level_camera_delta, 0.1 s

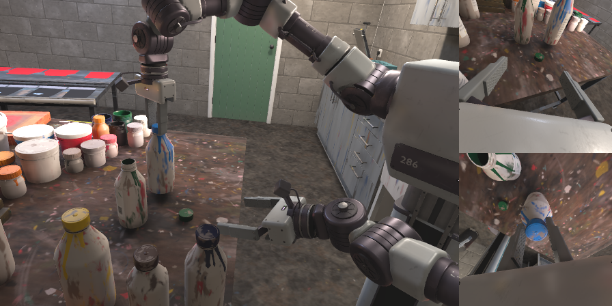R -169 296 710, 1 100 0, -73 1 68, 37. L 46 397 509, -81 34 49, 52 0 86, 104. Camera 497, 3 44 90, 100 -7 0

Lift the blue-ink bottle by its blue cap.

R496512504500500500488 L501500500500500500500
